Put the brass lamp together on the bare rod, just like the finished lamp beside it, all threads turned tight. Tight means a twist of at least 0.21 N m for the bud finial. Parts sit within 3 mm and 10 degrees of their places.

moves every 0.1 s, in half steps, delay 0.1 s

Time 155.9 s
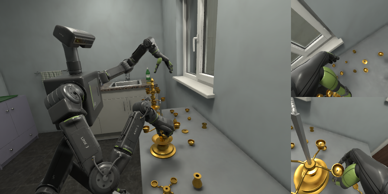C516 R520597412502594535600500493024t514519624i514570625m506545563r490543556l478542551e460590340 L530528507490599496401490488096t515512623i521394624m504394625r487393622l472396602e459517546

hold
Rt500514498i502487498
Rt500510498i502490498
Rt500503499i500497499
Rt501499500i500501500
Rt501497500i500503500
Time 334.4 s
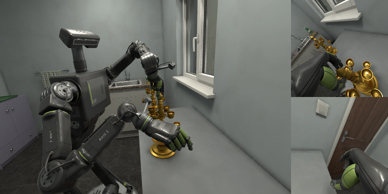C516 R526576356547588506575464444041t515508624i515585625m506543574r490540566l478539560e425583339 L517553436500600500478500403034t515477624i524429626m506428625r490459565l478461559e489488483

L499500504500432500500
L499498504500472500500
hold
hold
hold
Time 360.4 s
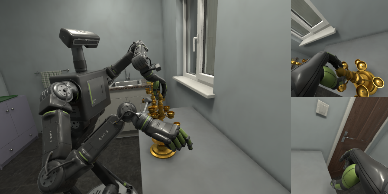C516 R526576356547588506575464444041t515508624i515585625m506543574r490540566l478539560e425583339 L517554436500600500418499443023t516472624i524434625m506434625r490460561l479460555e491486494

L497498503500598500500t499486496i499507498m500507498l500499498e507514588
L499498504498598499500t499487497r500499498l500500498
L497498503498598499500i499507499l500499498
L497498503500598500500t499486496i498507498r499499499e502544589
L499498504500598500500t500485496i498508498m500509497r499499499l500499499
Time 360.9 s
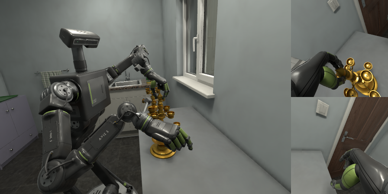C516 R526576356547588506575464444041t515508624i515585625m506543574r490540566l478539560e425583339 L517554437499600500405499531024t516472624i524434625m506434625r491459557l479459552e492492519

L499498504500594500500t500484495
L499498504498588499500r500499499
L499498504498564499500r500498499e504534527
Lt499485496
L497498501500506500500t498487497i499508498m500508498
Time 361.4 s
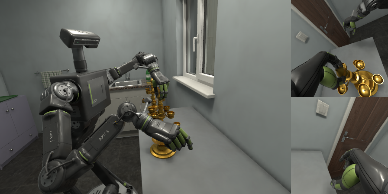C516 R526576356547588506575464444041t515508624i515585625m506543574r490540566l478539560e425584339 L517554437500600500450500587023t516472624i524433625m506434625r490457556l478458551e493504534

Lt498486496m500508497
Lt498491497i499505498m500505498
L499498504499492502500t500496499i499502499m500503499
L499500504500482500500t501500500i500499500m500500501
L497500501502460501500t501502500i500498500m500498500
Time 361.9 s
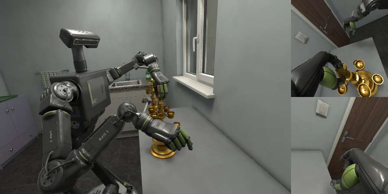C516 R526576356547588506575464444041t515508624i515585625m506543574r490540566l478539560e425584339 L517554437499600499447500585025t515473624i524433625m506433626r490457556l478458551e493504534

L497500501502432501500t501504500i500496500m500496499
L496500501500414500500
L496498501500404500500m500498500e496446427
L498496499500398500500t499501500r500502504l500502504
L501494498500398500500r500501503l500501503
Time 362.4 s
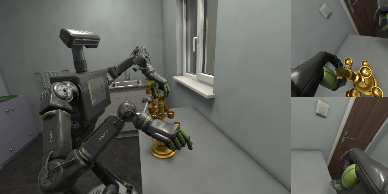C516 R526576356547588506575464444041t515508624i515585625m506543574r490540566l478539560e425584339 L516554437499600500405499530033t516477624i524429625m506429625r490457556l478458551e492493523

L498498499500398500500r500502506l500502506e494468397
L497498501500396500500r500501504
L497498501500396500500r500500504l500500503
L497498501502398501500r500500502l501500502e494502410
L499498502502398501500r500500502
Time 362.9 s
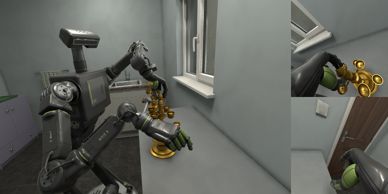C516 R526576356547588506575464444041t515508624i515585625m506543574r490540566l478539560e425583339 L517554436500600499421500439034t515477624i524429625m506429625r490459563l478461558e491486498

L499498502500398500500r500500502e492510428
L499500502500400500500r500500502l500500501
L499498502500400500500r500501501e510540455
L499500504500414500500
L499498504500454500500e502516482
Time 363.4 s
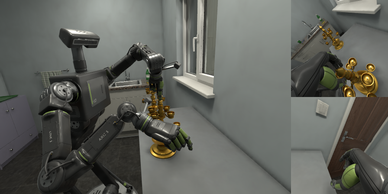C516 R526576356547588506575464444041t515508624i515585625m506543574r490540566l478539560e425583339 L517554436500600500502500400034t515477624i524429625m506429625r490460566l478461560e491491480

L499498504498486499500
hold
L497498503
hold
Lt500497500i500503500m500504500
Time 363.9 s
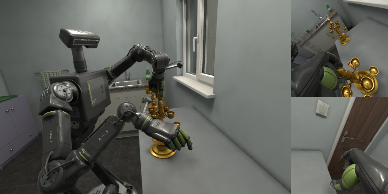C516 R526576356547588506575464444041t515508624i515585625m506543574r490540566l478539560e425584339 L517553436500600500515500401034t515477624i524429625m506429625r490460566l478461560e491493478

L497498503500504500500t500496500i500504500m500505500
L497498503502508501500t499496500i500504500m500505500
L497498503500520500500t499496500i500505500m500504500e505504504
L497498503500538500500t500497499i500501500m500502499
L499500504498562499500t501484496i499507498m500508497r500499498l500500498
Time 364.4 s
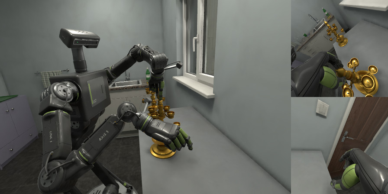C516 R526576356547588506575464444041t515508624i515585625m506543574r490540566l478539560e425584339 L517553436500600500504500400026t515474625i524433626m506433626r490460566l478461560e491493479

L499498502500584500500t502474491i498512496m499512495r500500497l501500497e494474532
L499498504500594500500r500500497
L499498504498596499500i498513496m500513495r500500497l501499497
L499498504498598499500t502477492i499512496m500512495r500500497e499484567
L499498504500598500500t502479493i499511497m500511496r500500497l500500498
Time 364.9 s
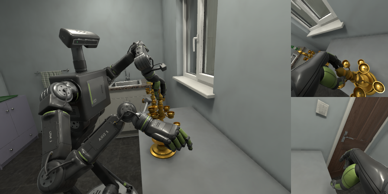C516 R526576356547588506575464444041t515508624i515585625m506543574r490540566l478539560e425583339 L517554436500600500431500428023t516472624i523434625m506435625r490460562l479460556e491488490

L497498503500598500500t501480494m500510497r500500497l500500498
L497498501500596500500t501481495i499509498m500509497l500500498e507512588
L499498502500596500500t500483495r500499497l500499498
L497498503500598500500t500484496i499508498m500508497l500499498e507532595
L497498503498598499500t500486496i499507498m501507497
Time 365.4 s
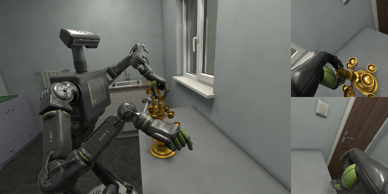C516 R526576356547588506575464444041t515508624i515585625m506543574r490540566l478539560e425584339 L517554437500600501401499511023t516472624i524434625m505435625r490459557l479460552e492489512

L497498503497598501500t500487496r499499499l500499499
L497498503499594502500t500488497m500507498e502552566
L497498501500588500500r500498499
L497496501498566499500t501486496i498508498m500508497
L497498501498532499500
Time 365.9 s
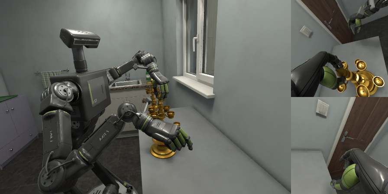C516 R526576356547588506575464444041t515508624i515585625m506543574r490540566l478539560e425584339 L517554437500600500443499582024t515472624i524433625m506434626r490457556l478458551e493502532

L497498501500510500500
hold
hold
hold
L495498503500488500500t500493498i500504499m500504499
L495500503500474500500t500501500i500501500m500501500
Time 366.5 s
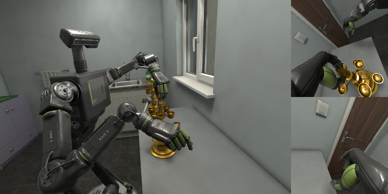C516 R526576356547588506575464444041t515508624i515585625m506543574r490540566l478539560e425584339 L517554437499600500450500586024t516472624i524433625m506434625r490457556l478458551e493505534

L496500501500448500500t500502500i500498500m500498500e495464477
L496500501502424501500t501504500i499496500m500496500
L497498501502408501500i500496500
L497498501500402500500e496448421
L500498500501398498500t500501500i500499500m500499499r500501501l500500501
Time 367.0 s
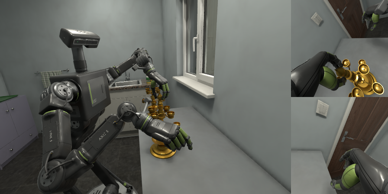C516 R526576356547588506575464444041t515508624i515585625m506543574r490540566l478539560e425583339 L516554437499600500413499548032t516476624i524429625m506430626r490457556l478458551e492495525

L500496500501398498500r500502502l500502502
L497496501500398500500r500502506l501503503e493474399
L499496502500398500500l501502503
L499498502502398501500l501500505
L497500501502398501500r500500502l500500504e494506414
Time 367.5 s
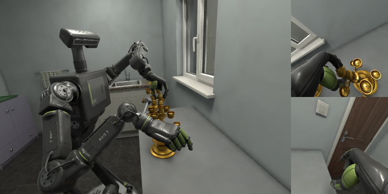C516 R526576356547588506575464444041t515508624i515585625m506543574r490540566l478539560e425584339 L517553437500600499409500457034t516477624i524428625m506429625r490459561l479461554e491486501

L497500501502400501500r500500502l500500503e490506421
L499498502500400500500t499501500r500500502l500500502e486504428
L499496502501400498500r500500502e507532447
L499496504501400498500r500500502
L501500504500430500500
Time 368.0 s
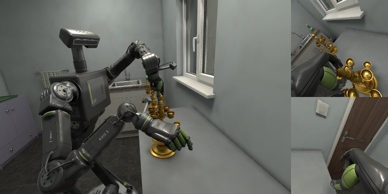C516 R526576356547588506575464444041t515508624i515585625m506543574r490540566l478539560e425583339 L517553436500600500482500402034t515478624i524428625m506429625r490459564l479461559e490489481

L501500504500470500500e498508487
hold
hold
hold
hold
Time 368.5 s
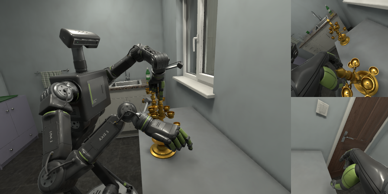C516 R526576356547588506575464444041t515508624i515585625m506543574r490540566l478539560e425584339 L517553436500600501514501401034t515478624i524428625m506429625r490459566l479461559e491493478

L499500502498504499500t500496500i500505500m500504500
L499500502498510499500
L497498503500524500500t500496500i500505500m500504500e508506509
L497496503500542500500t500496500i500501500m500499500
L497498503498566499500t500499500i500501500m499500500e486466518
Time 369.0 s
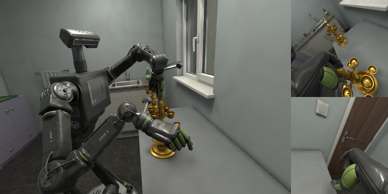C516 R526576356547588506575464444041t515508624i515585625m506543574r490540566l478539560e425584339 L517554436500600500505500400027t515474624i524432626m506432625r490459566l479461559e491493479

L497498503500586500500t501489497i499507498m500506498r500500499l500500499e476452528
L496496505500594500500t502478493i498514496m500512496r500500497l500500497
L497498503500596500500t502472489i498517494m500514494l501500497
L499496504498596499500t501474490i498516495m499513495r500500497e501484568
L499496504498596499500t501474491r500500497l501499498
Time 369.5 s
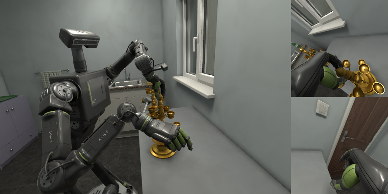C516 R526576356547588506575464444041t515508624i515585625m506543574r490540566l478539560e425584339 L517554436500600500427500431023t516472624i524434625m506434624r491459563l479461556e489484494

L499496504500596500500t501477492i498513496m500510496l500499498
L499496504500596500500i498514496r499500497l500500498e506514590
L497496503500596500500t500481494i499511497m500508497l500500498
L497496503498596499500t500484495i499509497m500506498r500499497l500499498
L499498504498596499500m500507498l500499498e506544590
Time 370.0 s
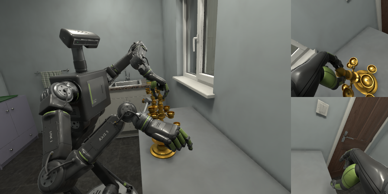C516 R526576356547588506575464444041t515508624i515585625m506543574r490540566l478539560e425584339 L517554437499600500400499505023t516472624i524434625m506434625r490460559l479460554e490487513

L497496503500596500500i498510497r500499498
L497496503500592500500t499485496i498509498r500499499l500499499
L499496502498586499500t500481494i498513497m500510496
L499496502498560499500t500480494r499499499
L497496503498526499500t499481494i499512497m500509497r499499499
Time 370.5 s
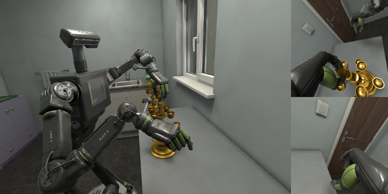C516 R526576356547588506575464444041t515508624i515585625m506543574r490540566l478539560e425584339 L517554437499600500439499579023t516472624i523434626m506434625r490458556l478458551e492500532

L497496501500506500500t499483495i499511497m500508498
Lm500508497
Lt498485495i498510497m500507497
L497498503500492500500t499493498i499504499m500503499e497488497
L497500503500482500500t500501500i500499500m500499500
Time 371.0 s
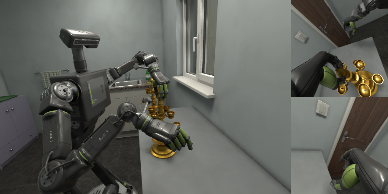C516 R526576356547588506575464444041t515508624i515585625m506543574r490540566l478539560e425584339 L517554437499600500448500586023t516472624i524434626m506434625r490457556l478458551e493503533

L497500503500458500500t500502500i500497500m500497500
L497500501502430501500t501504500i500496500m500496500
L497498501502414501500i500497500
L498496499500408500500t500502500i500497500r500500501e493446426
L498496499500406500500i500499500r500501502l500500503
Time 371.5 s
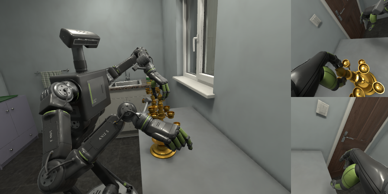C516 R526576356547588506575464444041t515508624i515585625m506543574r490540566l478539560e425583339 L517554437499600500415499552032t516476624i524429626m506429625r490457556l478458551e491494526

L498496499500406500500r500502506l501502505
L497498501500406500500t499501501r500501504l500501503e493470405
L497498501500406500500l501502504
L497498501500406500500t499500500r500500502l501501504
L497498501502406501500l501501503e494500416
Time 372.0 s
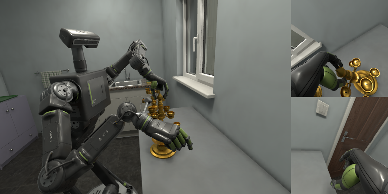C516 R526576356547588506575464444041t515508624i515585625m506543574r490540566l478539560e425583339 L517554437500600499405500468034t516478625i524428626m506429625r490459561l478460556e489484503

L499500502502408501500r500500502l500500502
L499498502500408500500r500500502
L499498504500408500500r500500502
L499498504500408500500r500500502e517544455
L499500502500432500500e521546473
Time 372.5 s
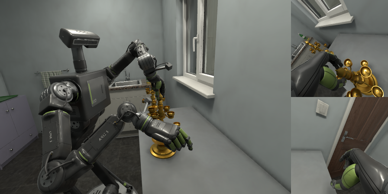C516 R526576356547588506575464444041t515508624i515585625m506543574r490540566l478539560e425583339 L517553436500600500463500407034t515477624i524428626m506429625r490459564l478461559e489487484

L499500504500470500500r500501501
hold
hold
hold
hold
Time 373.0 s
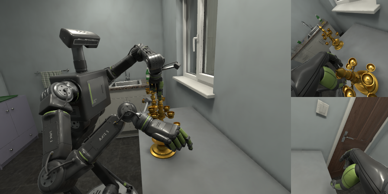C516 R526576356547588506575464444041t515508624i515585625m506543574r490540566l478539560e425583339 L516554437500600500493500400034t515477624i524428626m506429625r490460566l478461560e492493481

L500500500500502500500t500495500i500507500m500505500
L499500502500508500500
L499498504500524500500m500505500e491482503
L497498503498542499500t500497499i499504499m500502499e475460505
L497498503498564499500t501486496i498509497m500506497r500499498l501500498e473454519
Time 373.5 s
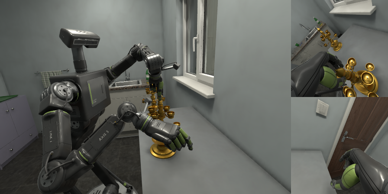C516 R526576356547588506575464444041t515508624i515585625m506543574r490540566l478539560e425583339 L517554436500600500485500401026t515474624i524433626m506433626r490460566l478461560e491491481

L497498503500584500500t501477493i498513496m500510496r500500497
L497496503500594500500t500478493r500500497l501500497
L499496504498596499500t499477493i498514496m500510497r500500497
L499496504498594499500t498479493i498514496r500500497l501500498
L499496502500594500500t498480493i499513496m500509497r500500497l501500498
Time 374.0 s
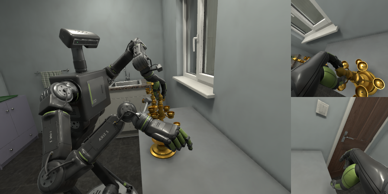C516 R526576356547588506575464444041t515508624i515585625m506543574r490540566l478539560e425584339 L517554437500600500421499438023t518472624i524434626m506435625r490460562l479461556e488483494

L497496501500596500500t497482494i499512496m500507497r500500497l500500498
L497496501498596499500t496483495i499511497m500506497l500500498
L497496501498596499500t496485495i499510497r500499497l500499498e507534595
L497496503500596500500t495485496m501506498l500499498
L496498505500594500500i499508498
